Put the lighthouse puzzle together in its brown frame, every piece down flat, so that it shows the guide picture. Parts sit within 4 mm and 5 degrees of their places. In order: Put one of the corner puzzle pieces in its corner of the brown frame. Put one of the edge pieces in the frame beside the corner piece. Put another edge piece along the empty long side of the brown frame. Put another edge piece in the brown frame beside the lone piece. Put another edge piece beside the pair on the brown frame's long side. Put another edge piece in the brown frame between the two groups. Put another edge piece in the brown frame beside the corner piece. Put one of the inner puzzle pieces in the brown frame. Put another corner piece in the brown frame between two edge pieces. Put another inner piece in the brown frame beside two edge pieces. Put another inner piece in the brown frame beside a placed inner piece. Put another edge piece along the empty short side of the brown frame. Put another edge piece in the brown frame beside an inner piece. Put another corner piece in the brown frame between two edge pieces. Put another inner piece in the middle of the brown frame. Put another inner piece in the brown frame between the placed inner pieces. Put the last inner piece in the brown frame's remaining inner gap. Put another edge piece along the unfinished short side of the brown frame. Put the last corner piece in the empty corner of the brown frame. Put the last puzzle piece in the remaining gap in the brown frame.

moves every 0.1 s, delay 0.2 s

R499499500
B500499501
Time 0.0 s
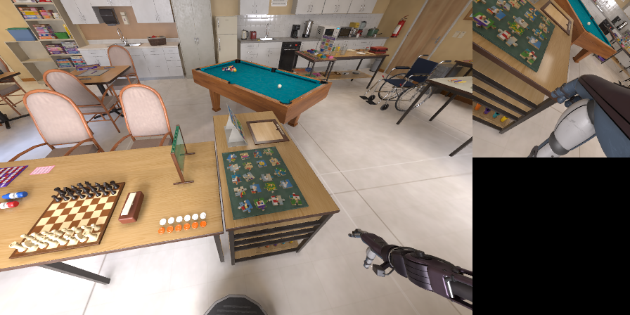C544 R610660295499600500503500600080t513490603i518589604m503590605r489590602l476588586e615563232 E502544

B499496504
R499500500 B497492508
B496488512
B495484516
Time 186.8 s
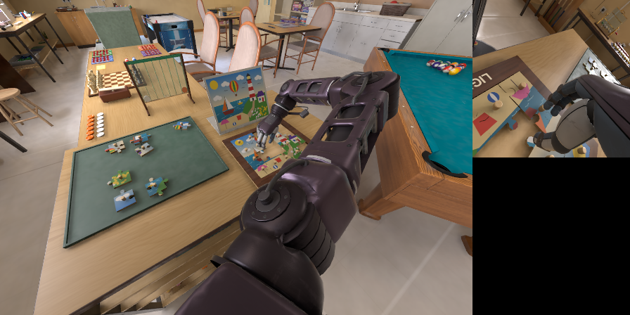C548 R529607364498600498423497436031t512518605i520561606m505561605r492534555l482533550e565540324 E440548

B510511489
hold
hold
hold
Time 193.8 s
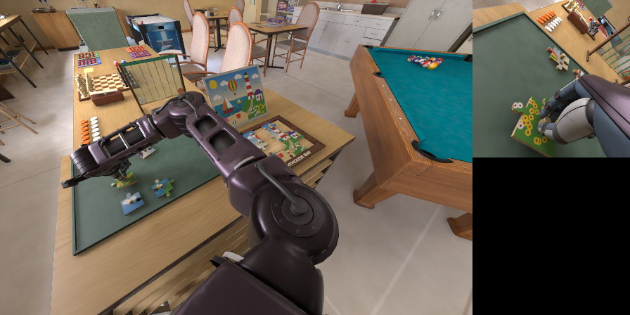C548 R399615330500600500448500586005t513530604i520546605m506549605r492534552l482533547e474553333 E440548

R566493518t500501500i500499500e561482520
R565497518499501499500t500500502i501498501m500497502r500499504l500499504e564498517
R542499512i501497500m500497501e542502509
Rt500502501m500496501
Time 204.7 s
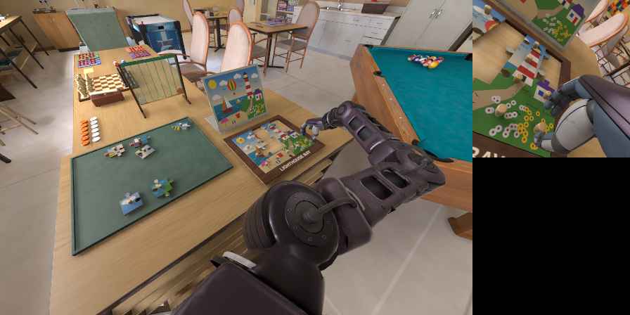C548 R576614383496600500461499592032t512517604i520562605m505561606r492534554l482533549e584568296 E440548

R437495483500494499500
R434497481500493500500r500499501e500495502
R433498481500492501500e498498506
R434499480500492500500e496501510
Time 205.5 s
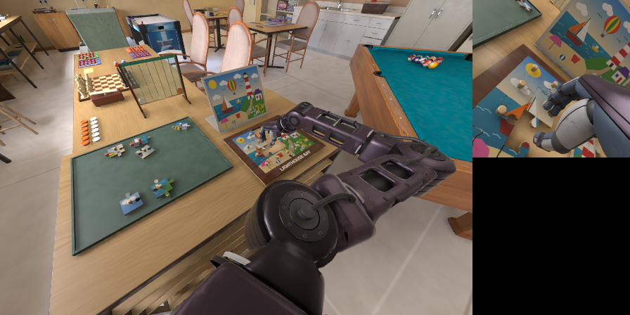C548 R527611369498600500446499584031t512517605i520561605m505561606r492534555l482533550e584563298 E440548

R436499475500493500500
R436500474500493500500
R437500474500493500500e469497540
R437499473500493500500e462496542
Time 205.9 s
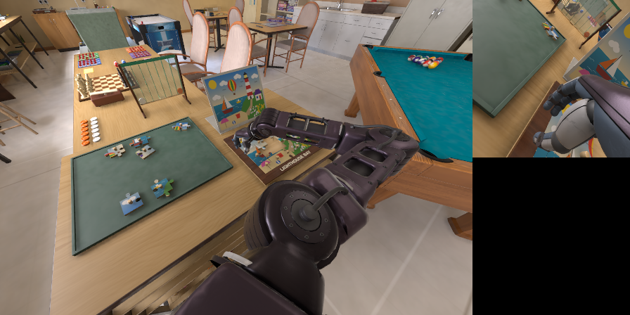C548 R501611359499600500437499578031t512517605i520561605m505561606r492534555l482533550e578563309 E440548

R438499472500493500500
R438500470500493500500
R439500469500493500500
R439500469500493500500
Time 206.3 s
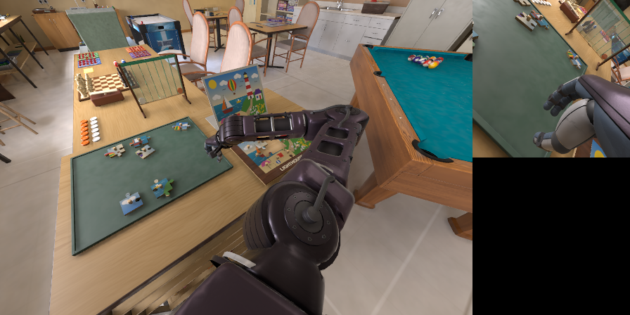C548 R475611348499600500430499571031t512517605i520561605m505561606r492534555l482533550e562560327 E440548

R439500468500492500500
R441500467500493500500
R446501468500493500500e434488511
R453501472500494500500e441490504
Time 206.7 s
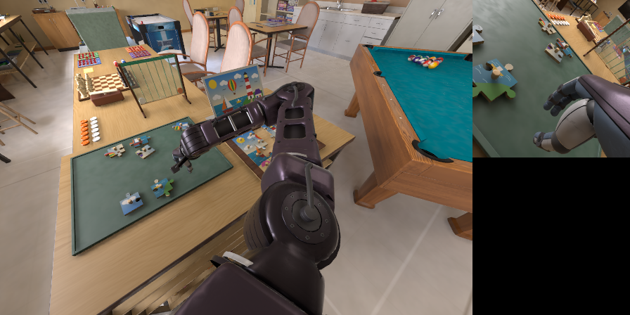C548 R451611335500600501423500564031t512518605i520561605m505561606r492534555l482533550e535552341 E440548

R466502480500496500500e457492500
R479502486e474499499
R490501493500499501500e490499500
Re498501500
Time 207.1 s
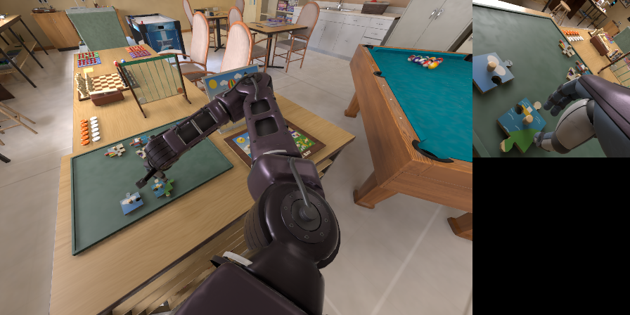C548 R434612325501600500419500558031t512518605i520561605m505561606r492534555l482533550e511548344 E440548

hold
hold
hold
hold
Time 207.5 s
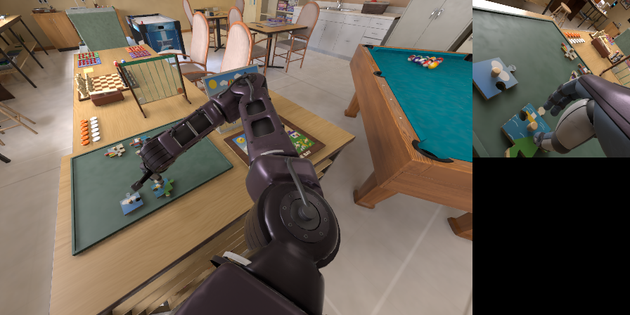C548 R432612324500600500418500558031t512518605i520561605m505561606r492534555l482533550e507548344 E440548

hold
R502500498
hold
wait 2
R499506499t500505500i500495500m500494500
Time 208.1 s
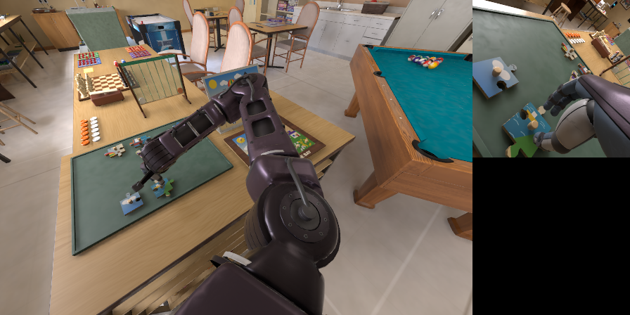C548 R432612324500600500418500558031t512518605i520561605m505561606r492534555l482533550e508548344 E440548

R498512499
R498516499t500505500i500495500m500494500
R499517499t500505500i500495500m500494500
R500513499t500504500i500495500m500494500
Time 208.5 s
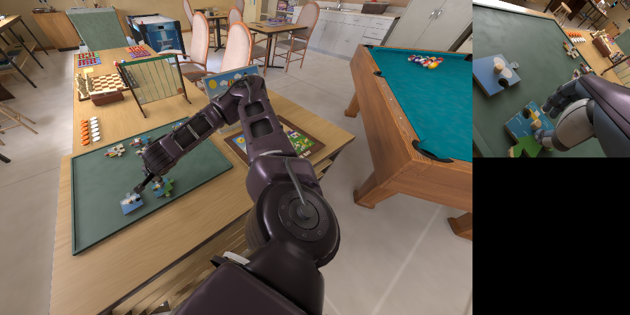C548 R432615324500600500418500558022t513522605i520557605m505556606r492534555l482533550e507549344 E440548

R500509499t500504500i500495500m500494500
Rt500505500i500495500m500494500
Rt500505500i500495500m500494500
Rt500505500i500495500m500494499
